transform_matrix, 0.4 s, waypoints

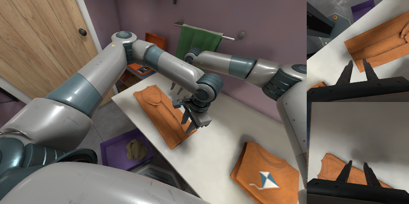R 668 36 72, 7 18 -98, -40 -89 -19, 46. L 397 -60 100, 0 0 -100, 84 55 0, 40. Base. Head 18 50. Camera 129 23 569, 61 20 -77, 31 -95 0
right matrix: 0.912 -0.405 0.066 0.668 -0.410 -0.895 0.177 0.036 -0.013 -0.189 -0.982 0.072; gripper: 0.046
left matrix: -0.549 0.836 -0.004 0.397 0.836 0.549 0.001 -0.060 0.003 -0.003 -1.000 0.100; gripper: 0.040
base: 0.000 0.000 0.000
head: 0.313 0.874

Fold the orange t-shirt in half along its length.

right matrix: 0.828 -0.560 0.027 0.534 -0.561 -0.825 0.065 -0.057 -0.015 -0.069 -0.998 0.071; gripper: 0.043
left matrix: -0.687 0.727 -0.004 0.351 0.727 0.687 -0.001 -0.027 0.001 -0.004 -1.000 0.083
